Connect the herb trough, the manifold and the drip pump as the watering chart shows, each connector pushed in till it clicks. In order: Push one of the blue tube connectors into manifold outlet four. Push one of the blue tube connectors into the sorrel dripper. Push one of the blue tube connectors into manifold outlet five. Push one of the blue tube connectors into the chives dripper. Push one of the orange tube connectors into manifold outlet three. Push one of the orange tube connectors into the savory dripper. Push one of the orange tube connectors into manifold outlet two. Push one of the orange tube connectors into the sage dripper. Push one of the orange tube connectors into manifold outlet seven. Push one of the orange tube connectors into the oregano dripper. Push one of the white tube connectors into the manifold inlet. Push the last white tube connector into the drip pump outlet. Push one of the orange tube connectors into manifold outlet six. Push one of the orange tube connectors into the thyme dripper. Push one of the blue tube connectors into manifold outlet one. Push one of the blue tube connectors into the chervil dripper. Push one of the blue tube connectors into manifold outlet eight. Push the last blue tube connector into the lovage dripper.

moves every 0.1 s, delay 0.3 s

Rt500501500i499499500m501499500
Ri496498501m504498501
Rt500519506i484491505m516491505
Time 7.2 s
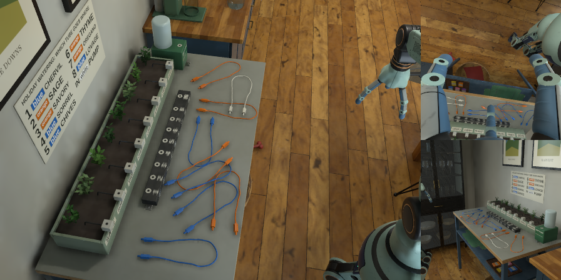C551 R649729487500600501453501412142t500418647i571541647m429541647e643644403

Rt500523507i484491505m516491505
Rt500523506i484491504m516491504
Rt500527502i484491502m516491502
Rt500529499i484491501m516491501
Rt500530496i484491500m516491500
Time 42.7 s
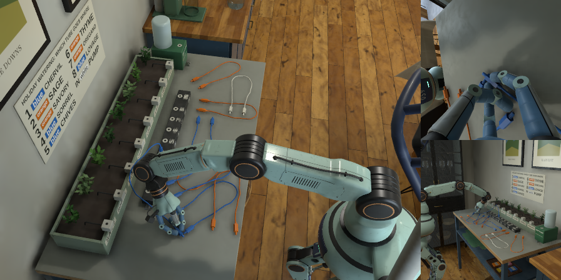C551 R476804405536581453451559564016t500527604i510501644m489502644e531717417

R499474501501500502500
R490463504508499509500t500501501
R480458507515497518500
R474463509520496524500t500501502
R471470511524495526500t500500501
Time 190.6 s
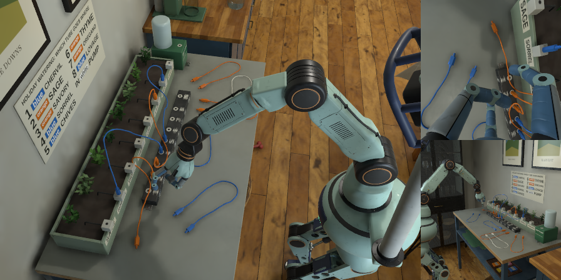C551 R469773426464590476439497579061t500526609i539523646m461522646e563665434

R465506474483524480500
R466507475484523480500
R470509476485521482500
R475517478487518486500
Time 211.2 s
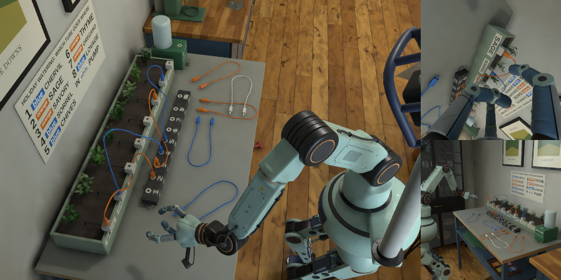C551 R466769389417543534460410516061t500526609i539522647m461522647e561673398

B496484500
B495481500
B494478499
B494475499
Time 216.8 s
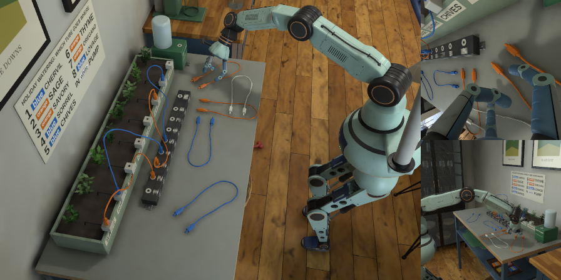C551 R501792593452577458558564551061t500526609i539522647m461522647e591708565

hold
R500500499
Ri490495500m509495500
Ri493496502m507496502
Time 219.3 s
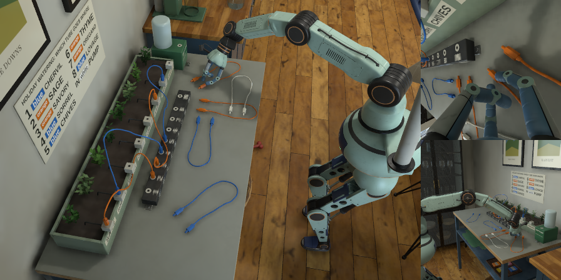C551 R497799589448575460560566546024t500526609i515509646m485508647e589713565

R500503500
R500503500
R500504500
R500503500
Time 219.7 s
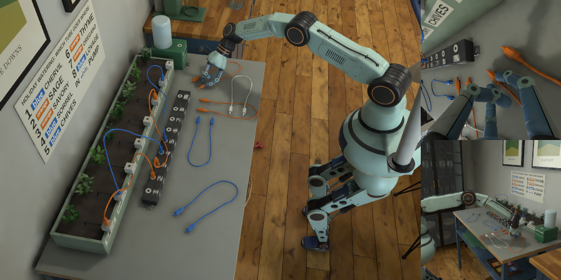C551 R497800589448575460560566546024t500526609i515509646m485508647e589713565

R500503500
R500503500
R500504500
R500504500
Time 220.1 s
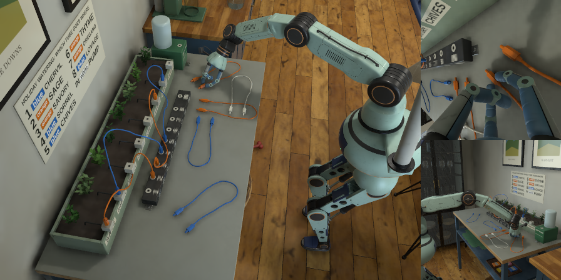C551 R497801589448575460560566546024t500526609i515509646m485508647e589715565

R500504500
R500504500
R500500500
Ri500501501m500503500
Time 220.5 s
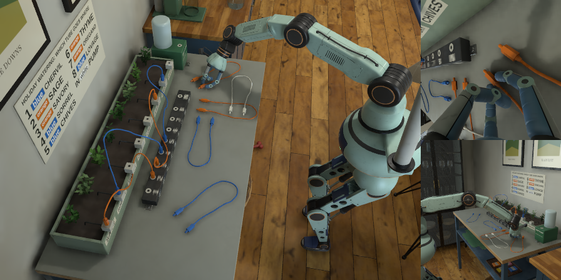C551 R497803589448575460560566546024t500526609i515509646m485508647e589716565

Ri500502501m500504500
Ri500501501
Rm501503500
Ri499501500
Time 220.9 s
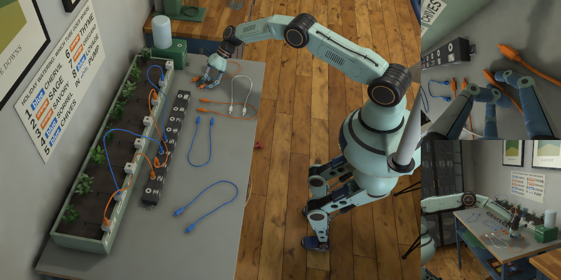C551 R497803589448575460560566546024t500526609i515508646m485508647e589716565

Rt500501497i498500500m502500501
Ri486492493m513492493
hold
Ri488494494m512494493
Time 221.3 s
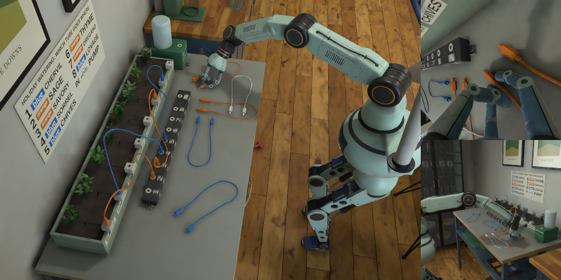C551 R497803589448575460560566546025t500526609i515509647m485510646e589716565

Ri491500496m510499496
Rm509501496
hold
hold
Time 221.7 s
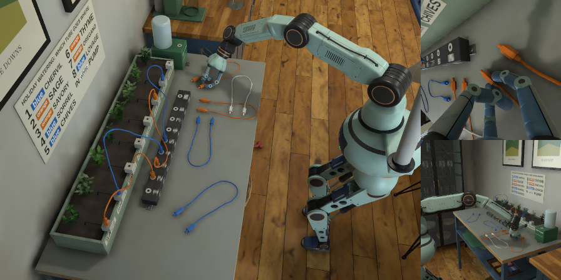C551 R497803589448575460560566546020t500527606i513503645m487504645e589716565

Rt500500497
hold
hold
hold
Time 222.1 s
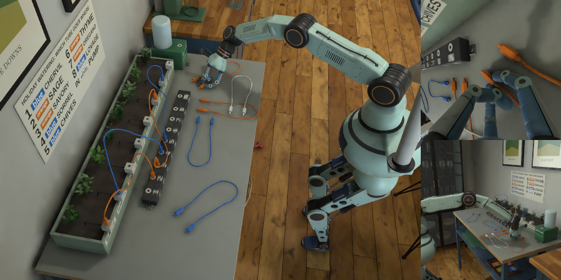C551 R497803589448575460560566546020t500527606i513505646m487506645e589716565

hold
Ri489496496m510496498
Rt500500501i485495492m514494492
Rt500500502
Rt500500502i488498493m512497492
Ri488500494
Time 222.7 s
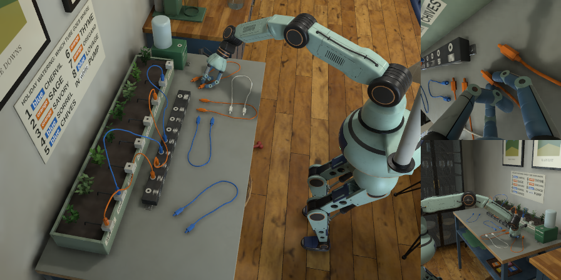C551 R497803589448575460560566546020t500527603i512504646m487505646e589716565

Rt500500498m512499494
hold
hold
hold
hold
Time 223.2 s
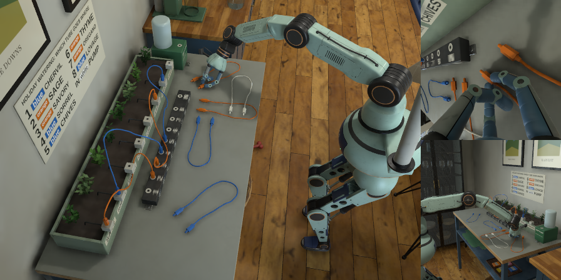C551 R497803589448575460560566546017t500527604i510501644m488503644e589716565

R500487500501500501500
R500472501t500500501
R504454504503501501500t500500502
R508442507505501502500t500500501
R512435511506501502500t500499498
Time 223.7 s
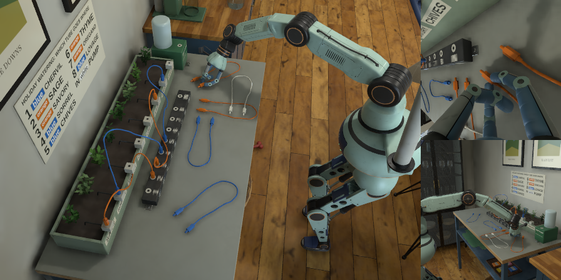C551 R497799589447575461559566546017t500527603i510501644m488503644e589714565

R514435514506502501500
R515435515507502502500
R514437514508502503500
R514437514509502503500
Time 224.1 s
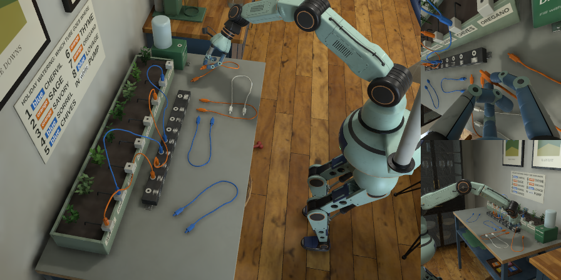C551 R501774593444576468559564550016t500527603i510501644m488503644e595695562

R515436514509502503500
R515437514509502503500
R515437514510503504500
R514437513511503504500
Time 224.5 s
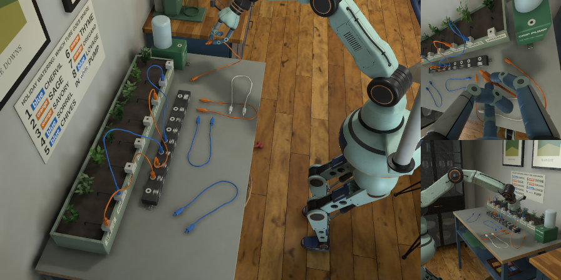C551 R507746599439577479557560556016t500526602i510501644m488503644e604676556

R515436514511503504500
R515437514511503505500
R514437514512503505500
R513437512513503505500
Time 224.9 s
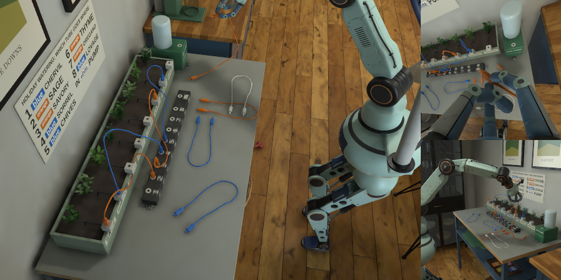C551 R514718606434575494556554562016t500526602i510502644m488503644e614663549

R508442507514502503500
R491467489515499497500
R473498470516496490500
R464522460515495486500
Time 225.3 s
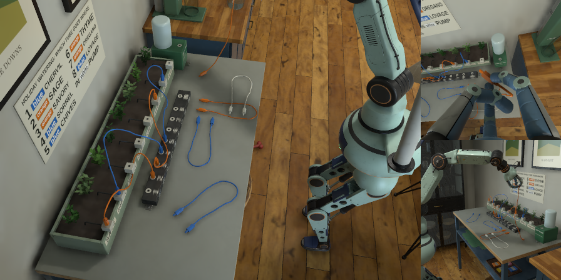C551 R520690612429569511556546569016t500526602i510502644m488503644e623656543

R464536458514494485500
R468543458516493484500
R473546459518493484500
R476547458521492484500
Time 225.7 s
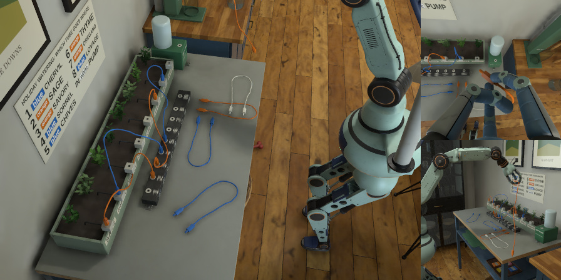C551 R509691599439576523556521580016t500526602i510502644m488503644e619655537

R477549458523491484500
R478549459524489486500
R479551458525486487500
R480550459526484488500
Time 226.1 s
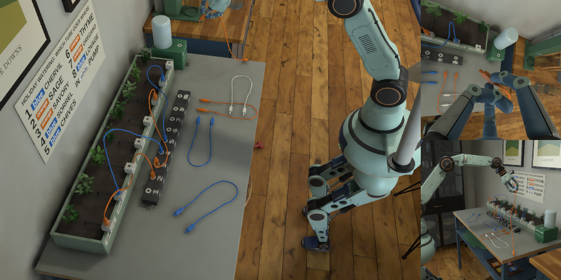C551 R497712582454580539547484587016t500526602i510502644m488503644e609659529

R480551459526482490500
R480550460524480492500
R480551460523478493500
R480551460522476494500
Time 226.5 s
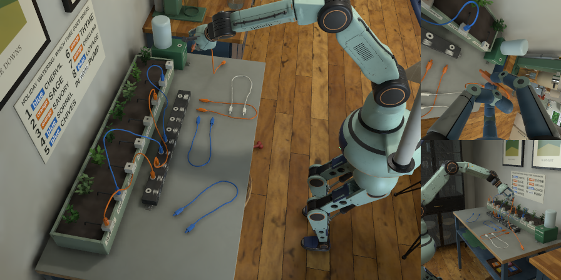C551 R488734564458569559522445580016t500526602i510502644m488503644e598666519

R481551460520474495500
R481550462518474496500
R481550464515474497500
R479553469512476497500
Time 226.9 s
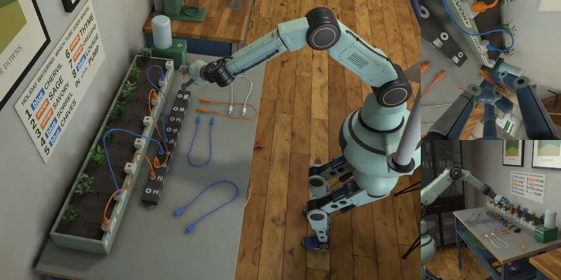C551 R479755546444553563490420559016t500526602i510502644m488503644e589676511

R480553475509480498500
R484541487504489500500
R489527498
R495512503500499500500
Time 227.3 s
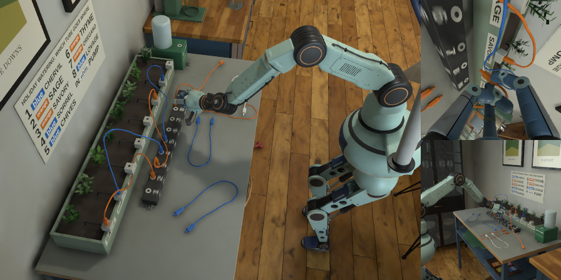C551 R469778531426545550469411533016t500526602i510502644m488503644e580689506

hold
hold
hold
hold
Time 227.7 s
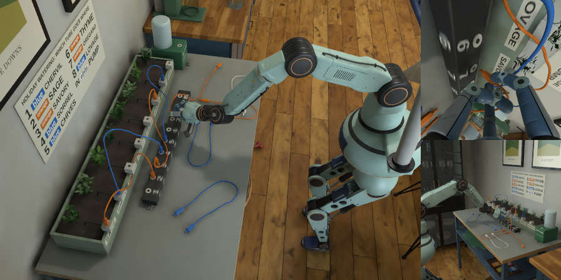C551 R466788529423544546466410529016t500526602i510502644m488503644e575700506

hold
R500500500500500499500
R500502500500500496500
R500503500500500493500
R500504500500500492500
R500504499500500494500
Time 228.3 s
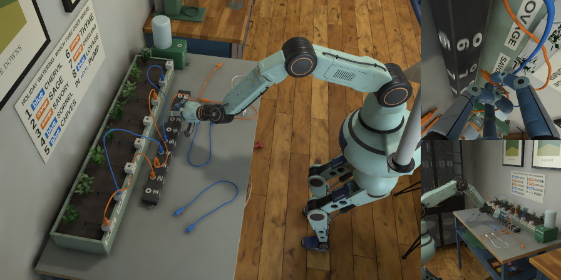C551 R466788529423544546466411529016t500526602i510502644m488503644e575700506

R500504499
R500504500
R500504500
R501504500
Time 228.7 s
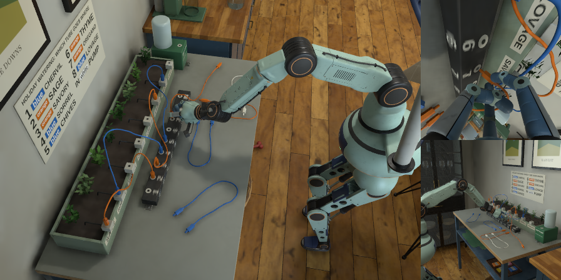C551 R466790529428552546457414529016t500526602i510502644m488503644e575700506

R501504500
R501505500
R500506499
R500506499
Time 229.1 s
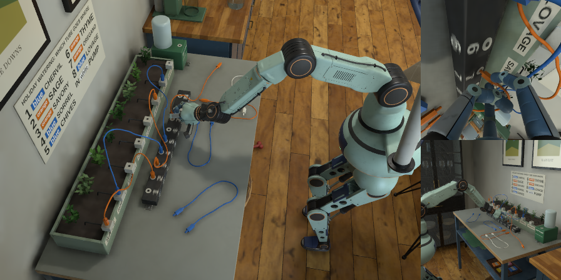C551 R466792529428552546457415529016t500526602i510502644m488503644e575701506

R500507500
R500507501
R500507502
R500500500
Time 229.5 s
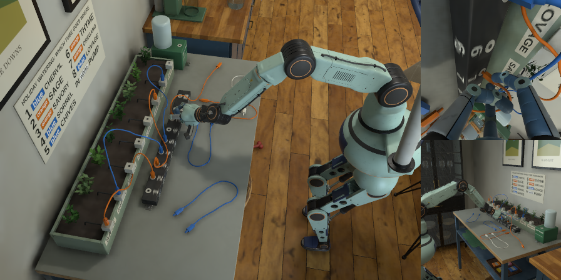C551 R466793528428552546457414529017t500526602i510504644m489505644e574702505

hold
hold
hold
hold
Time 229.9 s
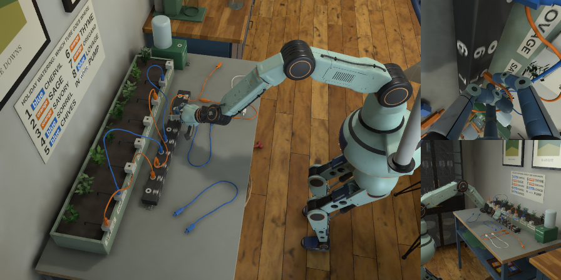C551 R466794529428552546457414529017t500526602i510505645m489506644e574702506

hold
Rt500499503i506503499m494503499
hold
Rt500500503
R500500500t500500503i508505501m494504501
Ri503503502m498502502
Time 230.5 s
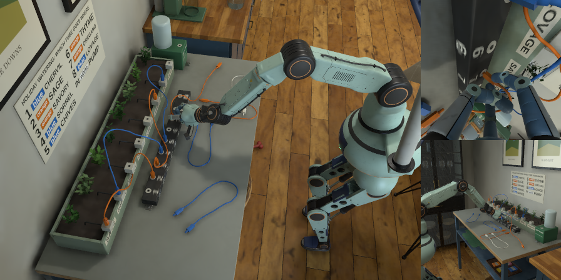C551 R466793529428552546457415529017t500526603i511504644m488505644e574702505

Rt500500503i501502503m500501503
Ri498501502m502500502
hold
Rt500500501m502500501
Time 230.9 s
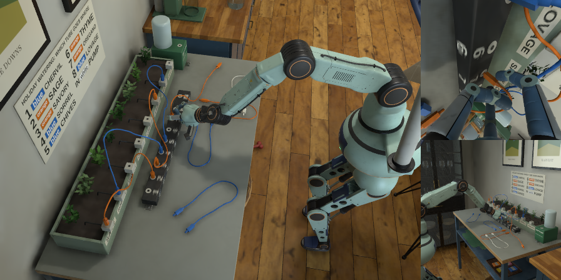C551 R466794529428552546457415529028t500526607i519509644m481509644e574702505

hold
hold
hold
R499497501
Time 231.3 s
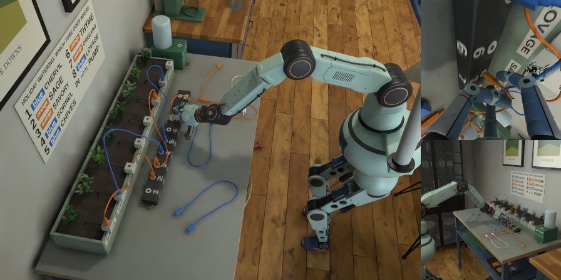C551 R466794529428552546457415529027t500526609i517510646m483509646e574702505

R498494502
R497492502
R497493502i500500501
hold
